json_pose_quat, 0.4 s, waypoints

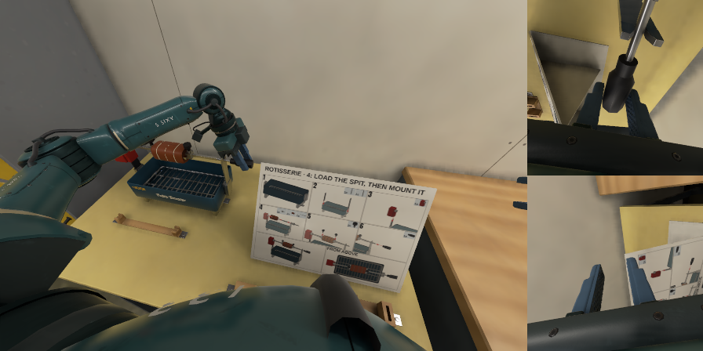R 429 -320 361, 75 14 -65, -63 -13 -76, 30. L 515 214 220, 12 -33 -94, 99 9 10, 29. Base. Head 18 44. Camera 107 25 594, 68 22 -69, 31 -95 0
{"right": {"position": [0.429, -0.320, 0.361], "rotation": [0.324, -0.701, 0.576, -0.269], "gripper": 0.030}, "left": {"position": [0.515, 0.214, 0.220], "rotation": [0.159, 0.670, 0.721, -0.081], "gripper": 0.029}, "base": [0.000, 0.000, 0.000], "head": [0.313, 0.768]}

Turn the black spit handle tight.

{"left": {"position": [0.511, 0.213, 0.181], "rotation": [0.159, 0.670, 0.721, -0.082]}, "head": [0.312, 0.767]}
